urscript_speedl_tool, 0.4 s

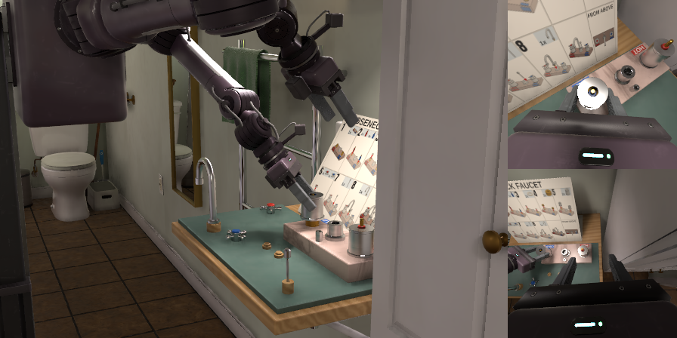R 149 174 1124, 54 79 28, 46 0 -89, 61. L 129 414 1400, 64 76 -15, -23 0 -97, 49. Base. Camera 522, 0 23 97, 100 1 0

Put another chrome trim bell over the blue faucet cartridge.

speedl(in_tool([0.000, 0.000, 0.000, 0.00, 0.00, 0.00]), a=5) # right
rq_move(113) # right
speedl(in_tool([-0.014, -0.001, 0.018, 0.00, 0.00, 0.00]), a=5) # left
rq_move(165) # left
set_base([0.000, 0.000, 0.000])
